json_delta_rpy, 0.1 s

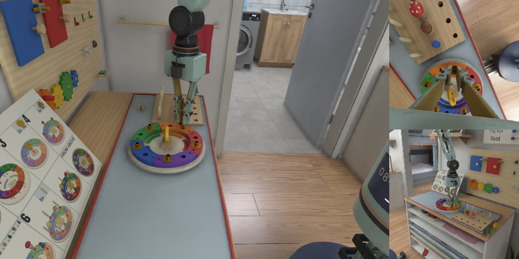R 644 -402 93, 0 0 -100, -82 57 0, 14. Base. Camera 669 435 557, -7 -85 -52, -100 5 6

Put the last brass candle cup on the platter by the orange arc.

{"arm": {"position": {"x": -0.8, "y": 0.6, "z": -1.0}, "grip": 0.04}}
